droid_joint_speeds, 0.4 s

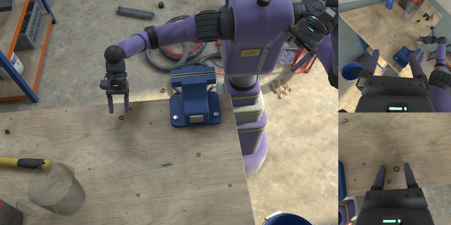R joints -36 50 75 106 82 -77 159, 257 -482 50, 70 -5 -71, -6 -100 0, 41. L joints 87 10 -15 126 -106 108 47, 307 -13 297, 48 -77 -41, -77 -60 22, 68. Torso joints 304. Camera 809 -273 874, -54 -5 -84, 5 100 -8

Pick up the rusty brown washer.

[0.01, -0.02, -0.06, -0.03, -0.01, 0.05, -0.04, 0.46, 0.00, 0.00, 0.00, 0.00, 0.00, 0.00, 0.00, 0.00, 0.000]
